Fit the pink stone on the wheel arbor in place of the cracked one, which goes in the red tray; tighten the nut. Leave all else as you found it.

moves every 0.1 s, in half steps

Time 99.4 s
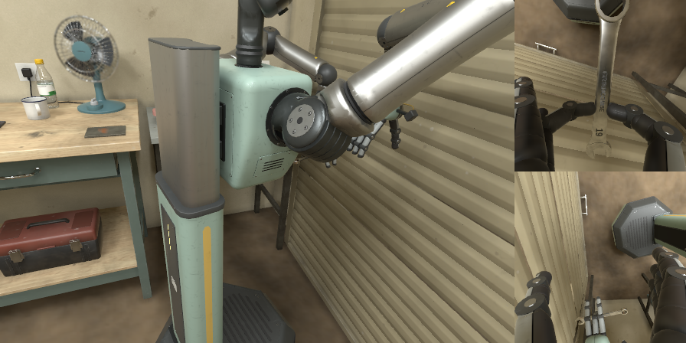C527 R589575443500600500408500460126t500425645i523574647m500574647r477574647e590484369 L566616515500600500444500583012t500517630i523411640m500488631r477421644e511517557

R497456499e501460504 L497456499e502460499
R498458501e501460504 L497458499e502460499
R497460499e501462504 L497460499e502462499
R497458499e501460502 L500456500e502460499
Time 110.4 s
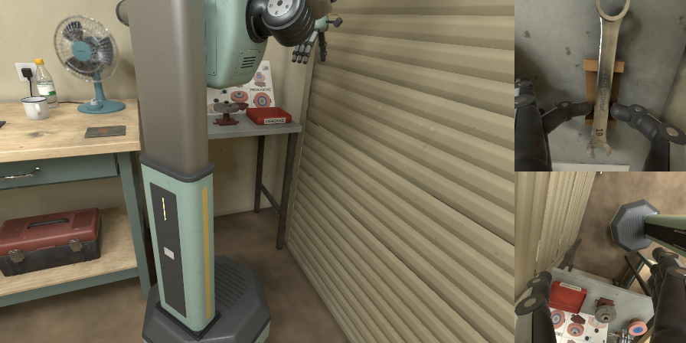C527 R550528527500600500431500427126t500425645i523574647m500574647r477574647e581437459 L390615648500600499468501595025t500522629i523409639m500480631r477415642e369503588

Li500494495r500487491
Lr500489492
Lt500500501i500491493r500491494
Li500489491r500494496
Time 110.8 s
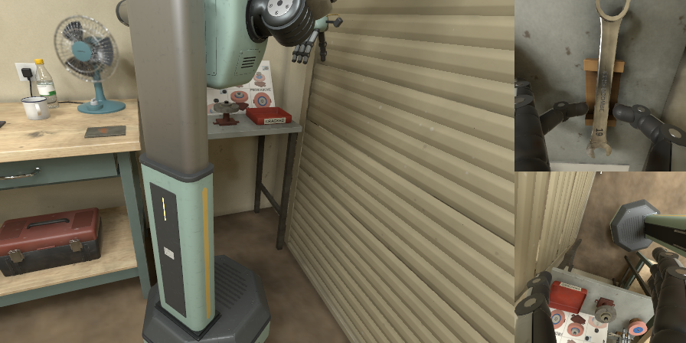C527 R550528527500600500431500427126t500425645i523574647m500574647r477574647e581437459 L390615648500600499468501595029t500524629i523406636m500478630r477400631e369503588

Lt500499500i500491492
Li500496496r500499499
hold
Li500499499
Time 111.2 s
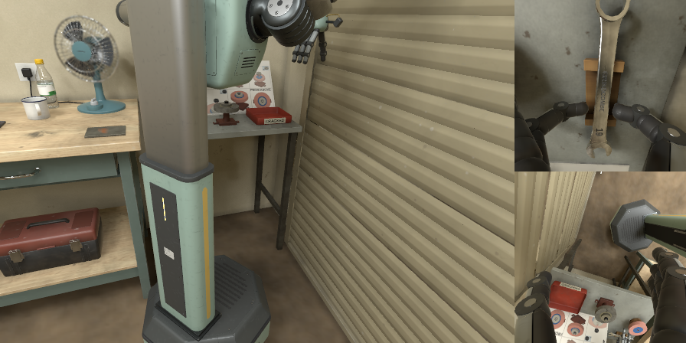C527 R550528527500600500431500427126t500425645i523574647m500574647r477574647e581437459 L390615648500600499468501595028t500524629i523398630m500478630r477398629e369503588

hold
L500496496
hold
L500496496
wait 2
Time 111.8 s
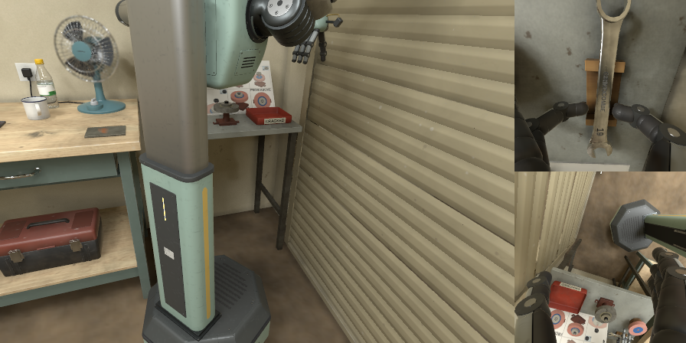C527 R550528527500600500431500427126t500425645i523574647m500574647r477574647e581437459 L390614647500600499468501595028t500524629i523398630m500478630r477397629e368503588

L508494499
L514486503
L517472506
L515458505
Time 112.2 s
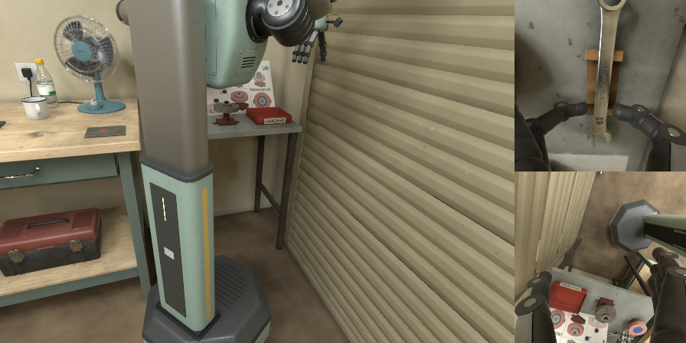C527 R550528527500600500431500427126t500425645i523574647m500574647r477574647e581437459 L393611648500600499468501595028t500524629i523398630m500478630r477397629e369502589

L513448501
L513444495
L513448480
L515452468
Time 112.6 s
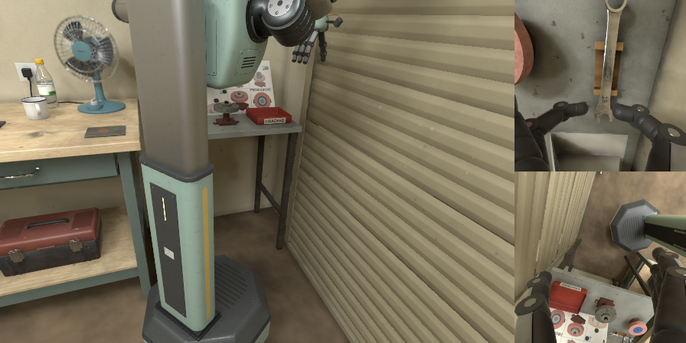C527 R550528527500600500431500427126t500425645i523574647m500574647r477574647e581437459 L396601647500600500468501595028t500524629i523398629m500478630r477397629e366499586

L513464467
L508474471503500501500
L504486483
L501494493
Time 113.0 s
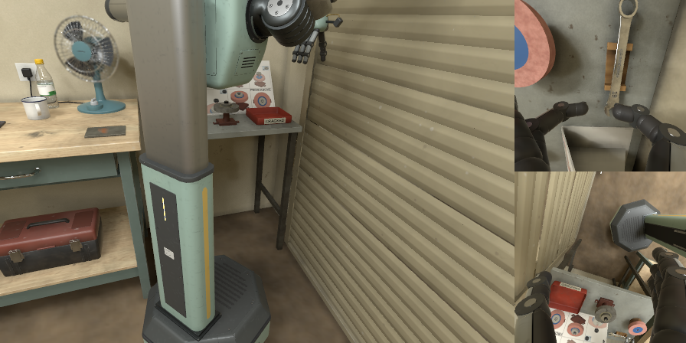C527 R550528527500600500431500427126t500425645i523574647m500574647r477574647e581437459 L397595642500600501468499595028t500524629i523398629m500478630r477397629e361499582

hold
hold
hold
Lt500506506i500504503m500494506r500504503
Lt500521516i500513510m500478515r500513510
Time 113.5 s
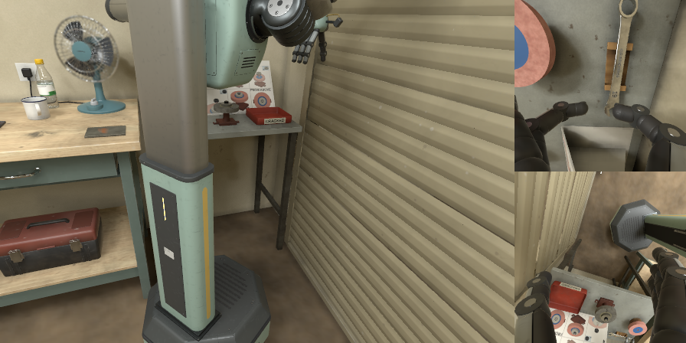C527 R550528527500600500431500427126t500425645i523574647m500574647r477574647e581437459 L397595642500600501468499595030t500525630i523399630m500477632r477399630e361499582

Lt500540517i500522514m500460516r500522514
Lt500542510i500523513m500457508r500523513
Li500517508m500471501r500517508
Lt500518498i500508504m500486499
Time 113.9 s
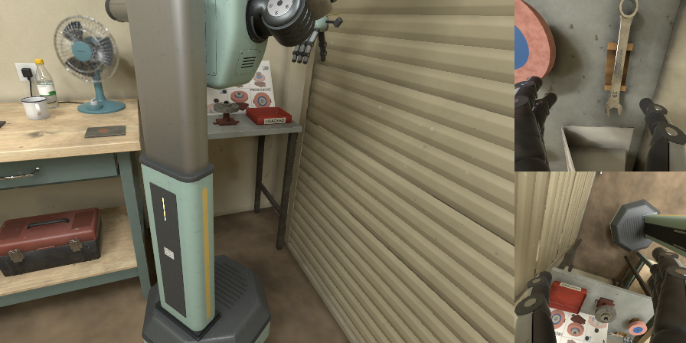C527 R550528527500600500431500427126t500425645i523574647m500574647r477574647e581437459 L397595642500600501468499595112t500563647i523421644m500435648r477421644e361499582

Li500503502m500495499
Lr500501501
L501498497500498500500t500499500i500503501m500502500r500503501
L499498498500492500500t500495499i500507500m500505500r500507500
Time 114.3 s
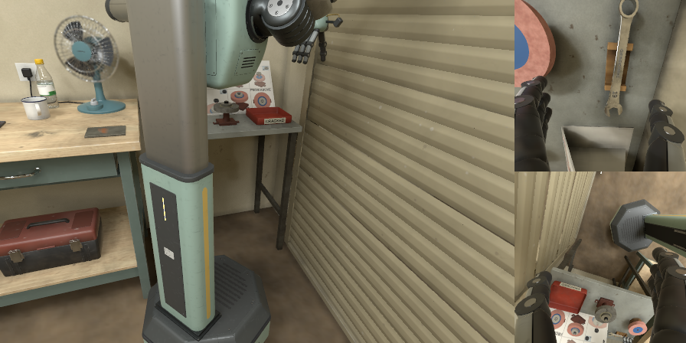C527 R550528527500600500431500427126t500425645i523574647m500574647r477574647e581437459 L397595642500600501468499595127t500575645i523426647m500427647r477426647e362499582

L497498499500482500500t500492499i500509500m500508500r500510500
L496500500500470500500t500490500i500510500m500509500r500510500
L494502500500458500500t500490500i500510500m500510500r500510500
L494502500502442499500t500492500i500510500m500510500r500510500
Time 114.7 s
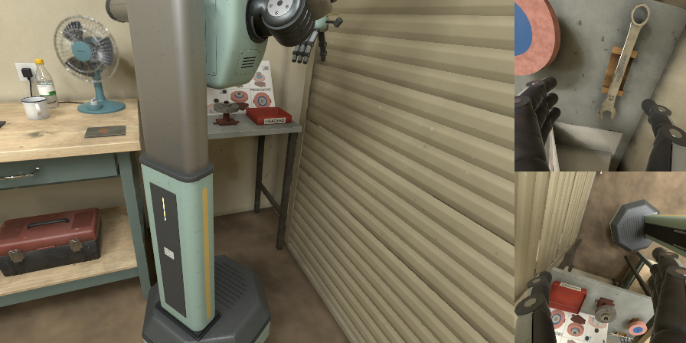C527 R550528527500600500431500427126t500425645i523574647m500574647r477574647e581437459 L396596643500600500448500585109t500564646i523439647m500438647r477439647e362499583

L492502501503430501500t500494500i500511500m500511500r500511500
L492504501503422501500t500494500i500511500m500511500r500511500
L493504503502416499500t500493500i500511500m500511500r500511500
L492504501502410499500t500492499i500511500m500511500r500511500
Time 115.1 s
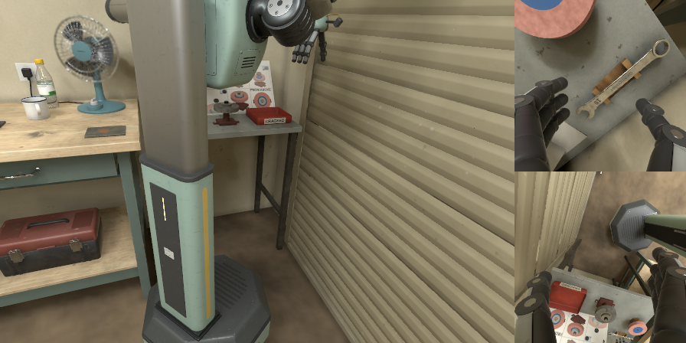C527 R550528527500600500431500427126t500425645i523574647m500574647r477574647e581437459 L394597643500600501409499542088t500557646i523452647m500451647r477453647e361500582

L494504500502410499500t500492499i500511500m500511500r500511500
L494504500503410501500t500491500i500511500m500512500r500511500e501496504
L494502502504412500500t500491500i500511500m500512500r500512500
L494502502504412499500t500490500i500512500m500512500r500512500
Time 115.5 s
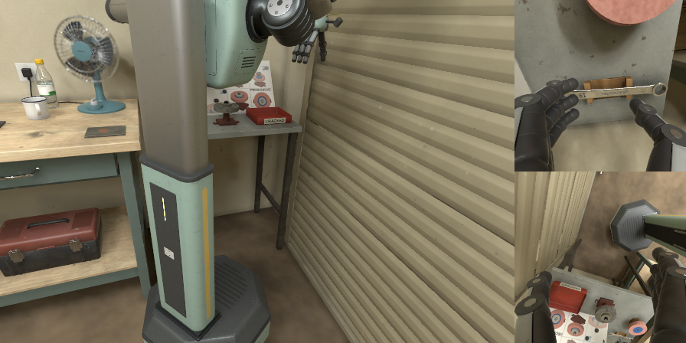C527 R550528527500600500431500427126t500425645i523574647m500574647r477574647e581437460 L393598645499600502403500476065t500547645i523465647m500465647r477466647e361500582

L491504499502410499500t500490500i500512500m500511500r500512500
L492504501504412499500t500490500i500506500m500506500r500505500
L494502502504412499500t500489500i500505500m500506500r500505500
L494504500504412499500t500489500i500503500
